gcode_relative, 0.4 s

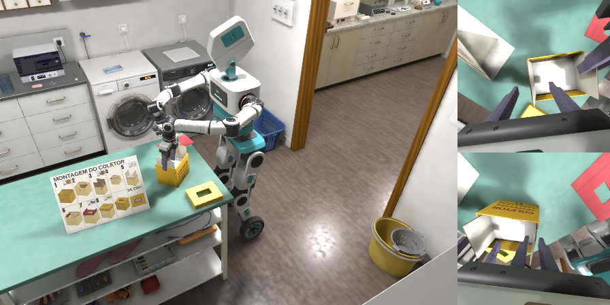R 489 98 165, -23 29 -93, -77 -64 -1, 26. L 575 220 165, 8 -10 -99, -76 -65 0, 82. Base. Camera 1027 1618 1348, -40 -68 -61, -86 50 1

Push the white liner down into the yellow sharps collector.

T1 G91 G1 X-4.5 Y-22.4 Z39.8
T2 G91 G1 X-2.4 Y-19.1 Z-13.5 A3.2 B2.7 C0.1 S84.2
